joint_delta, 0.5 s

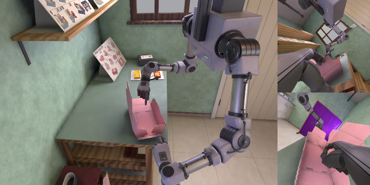R joints -15 14 120 64 -75 -61, 347 -155 874, 11 33 -94, 36 87 35, 0, tips 33 78 95, 26 109 121, 5 40 64, -11 38 58, -27 36 54. L joints 5 31 74 116 -100 -100, 355 245 880, -4 -77 -64, 3 64 -77, 75, tips 15 -2 125, 25 -92 125, 5 -91 125, -11 -40 66, -27 -37 59. Torso joints 532. Base. Camera 553 811 1653, -13 -80 -58, -98 19 -4

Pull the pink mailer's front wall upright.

R458510535506534718500t500500499i500500500m500500501r500500500l500500500 L500500499499500499501t500500500i500500500m500500500r500500499l500500500 B500500500
